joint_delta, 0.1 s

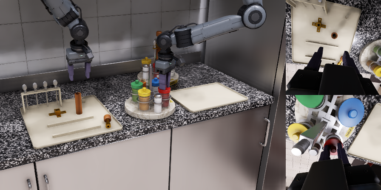R joints -11 11 -64 93 23 -77 12, 158 17 969, 1 0 -100, 50 -86 0, 25. L joints 8 76 -67 115 -23 -37 99, 252 375 1041, 21 0 -98, 0 -100 0, 59. Torso joints 775. Base. Camera -1056 720 1522, 83 -41 -39, -44 -90 1

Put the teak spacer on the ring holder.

R505508490520508483502500 L502486501482508501488483 B500500500
